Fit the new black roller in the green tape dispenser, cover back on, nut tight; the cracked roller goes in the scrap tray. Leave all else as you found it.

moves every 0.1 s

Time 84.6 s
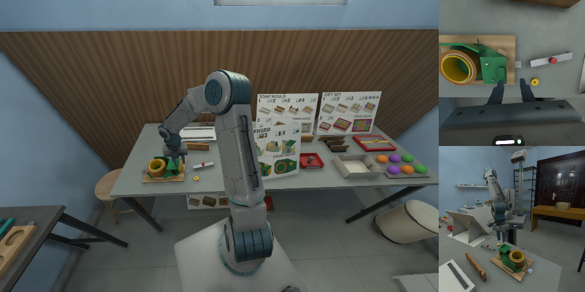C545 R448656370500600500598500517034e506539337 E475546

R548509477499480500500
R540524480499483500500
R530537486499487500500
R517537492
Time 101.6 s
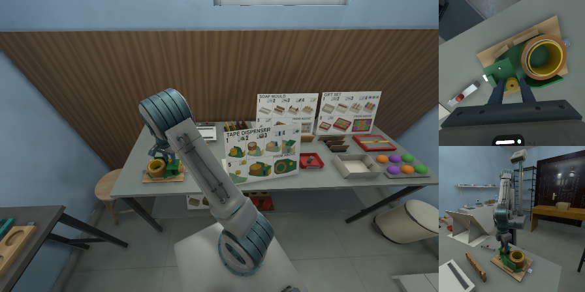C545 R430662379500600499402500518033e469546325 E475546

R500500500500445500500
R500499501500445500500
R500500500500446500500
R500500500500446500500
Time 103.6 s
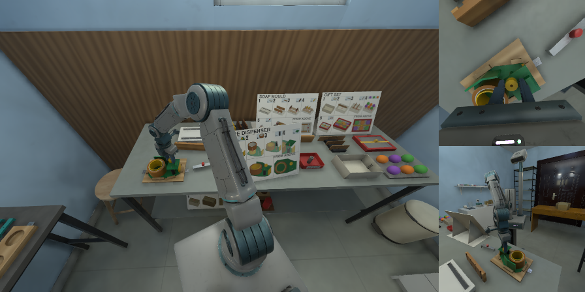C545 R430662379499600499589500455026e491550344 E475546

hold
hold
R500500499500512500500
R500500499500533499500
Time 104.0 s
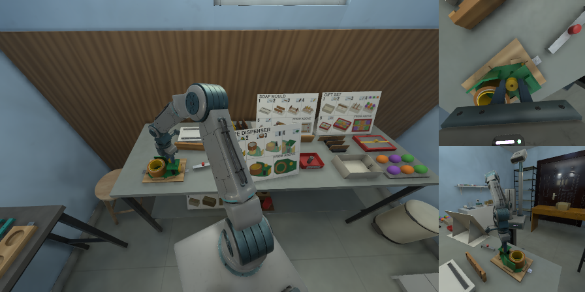C545 R430662379499600499583500445025e490549343 E475546

R500500499500549499500
R500500499500554500500
R500500500500555500500
R500500500499555500500
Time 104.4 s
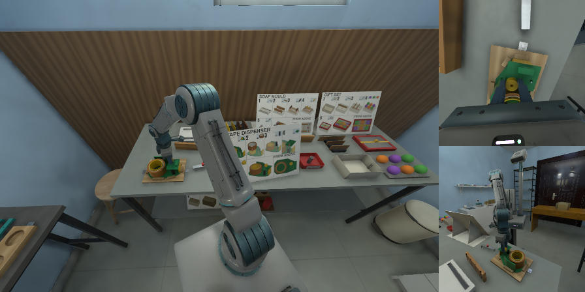C545 R430662379499600500521500402025e485547338 E475546

R500500499499555500500
R500500499499555500500
R500500499499555500500
R500500499499555500500
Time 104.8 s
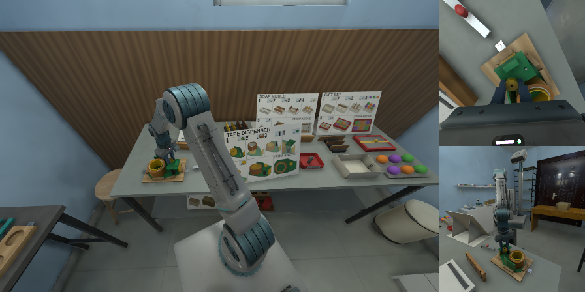C545 R430662379499600500446500416025e479546333 E475546

R500500499499555500500
R500500499499555500500
R500500499499555500500
R500500499499555500500
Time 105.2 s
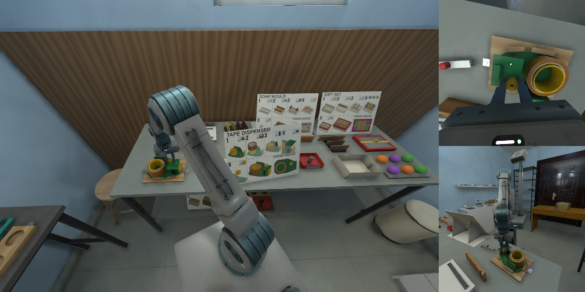C545 R430662379500600500402500479025e473546328 E475546

R500500499499555500500
R500500499499555500500
R500500499499555500500
R500500499499554500500e484504487
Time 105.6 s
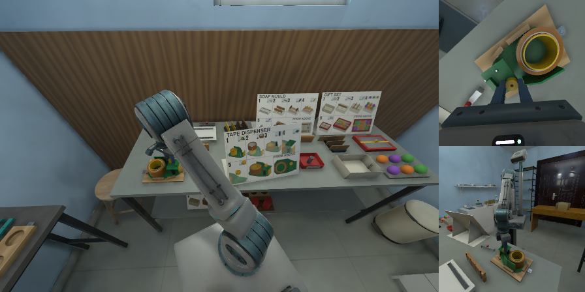C545 R430662379500600500416500554025e467547323 E475546

R500500499499554500500
R500500499499555500500
R500500499499555500500
R500500499499555500500
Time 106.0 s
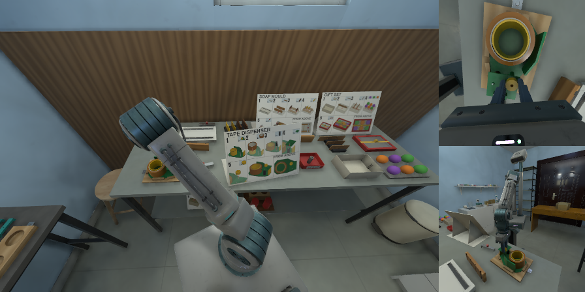C545 R430662379499600499479500598025e461549318 E475546

R500501499499555500500
R500501499499555499500
R500501499499543499500
R500501499499522500500
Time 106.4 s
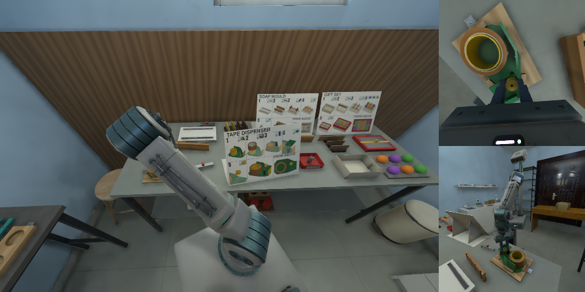C545 R430662380499600500544501590025e455552313 E475546

R500500499499506500510
R500500499499500500508
hold
hold
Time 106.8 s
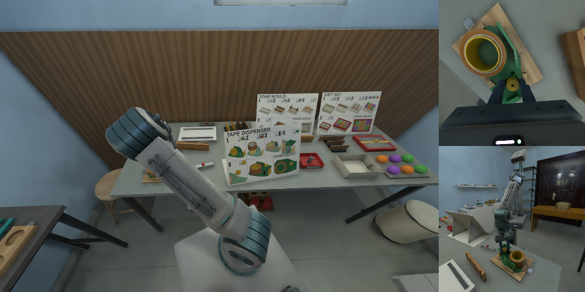C545 R430662379499600499546501589033e455552313 E475546

R501500501500500500500
hold
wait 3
R500499500500478500500
R500499500500455500500
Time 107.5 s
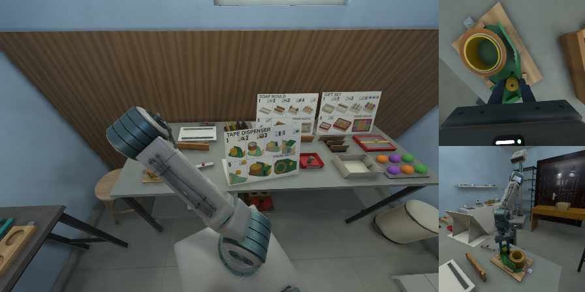C545 R430662379500600499537501593033e455551314 E475546

R501499500500444501500
R500500500500444501500
R500500500500444501500
R500499501501443501500
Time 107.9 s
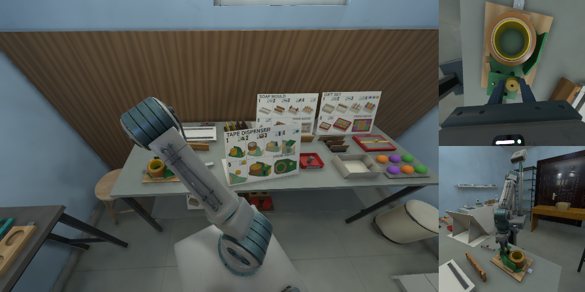C545 R430662379499600499459501591033e462548319 E475546

R501499500501443500500
R500500500500444500500
R500500500500444500500
R500500500500444500500
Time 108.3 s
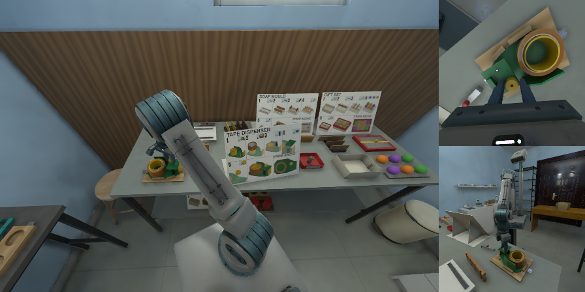C545 R430662379500600499406500533033e468547324 E475546

R500500499500444501500
R500500500500444501500
R501500501500444500500
R500499500500444500500
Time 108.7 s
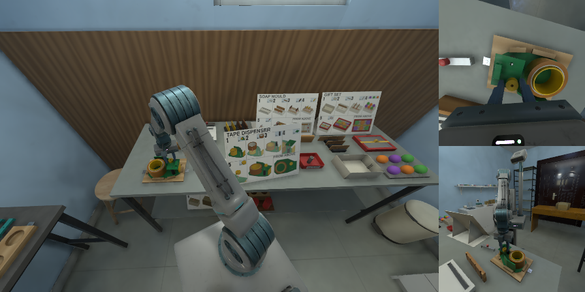C545 R430662379499600499411499455033e474546329 E475546

R500500500500444500500
R500500500500443500500
R501500500500443500500
R500500500500444501500
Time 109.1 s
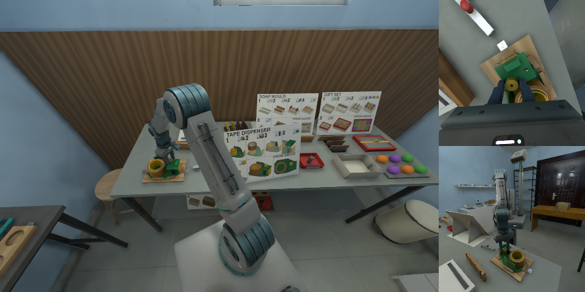C545 R430662379500600499471499404033e480546334 E475546

R501500500500444501500
R500500500500444500500
R500500500501444500500
R500500500500444500500
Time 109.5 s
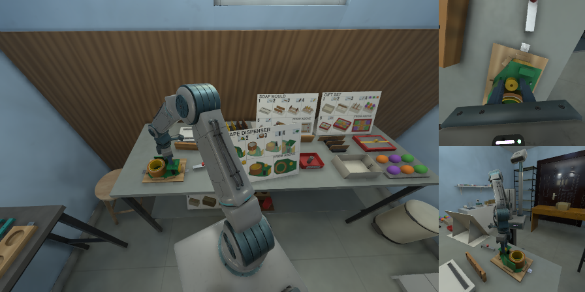C545 R430662379500600499549499413033e486548339 E475546

R501500500500444500500
R500500500500444500500
R500501500500444501500
R500500500500447501500
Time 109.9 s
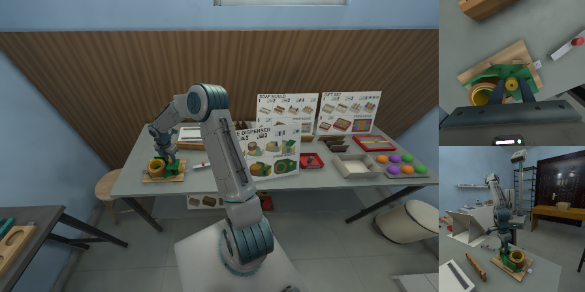C545 R430662379500600499597500475033e492550345 E475546

R501500500500466500500
R500500500500487500500
R499500500500498500500
hold
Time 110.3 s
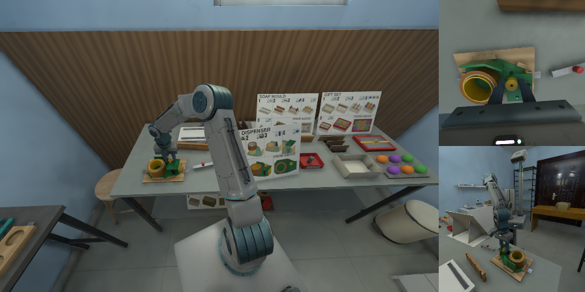C545 R430662379500600499600500505033e494552347 E475546

hold
R500500500500500500467
hold
hold
hold
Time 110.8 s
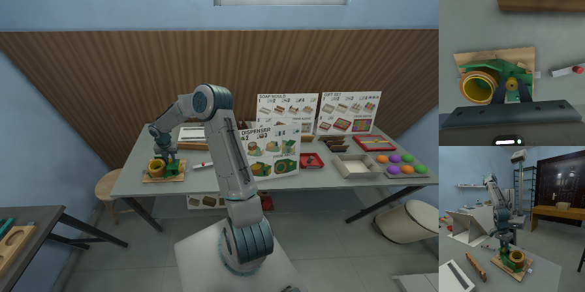C545 R430662379500600499600500505025e494552347 E475546

R500500500500504500500
R500500500500523500500
R500500500500543500500
R500500500500554500500
